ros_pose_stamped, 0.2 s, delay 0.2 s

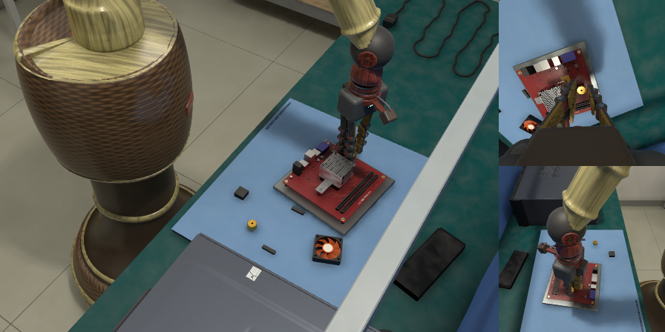R 603 -102 88, 1 0 -100, 74 67 1, 23. Camera 521 -964 997, -11 64 -76, 99 17 0
pose: {position: {x: 0.6029, y: -0.1019, z: 0.0878}, orientation: {x: 0.406, y: 0.914, z: 0.003, w: 0.003}}
gripper: {position: 0.0229}

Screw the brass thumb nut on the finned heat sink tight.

pose: {position: {x: 0.6049, y: -0.1029, z: 0.0866}, orientation: {x: 0.705, y: 0.709, z: 0.000, w: 0.001}}
gripper: {position: 0.0157}
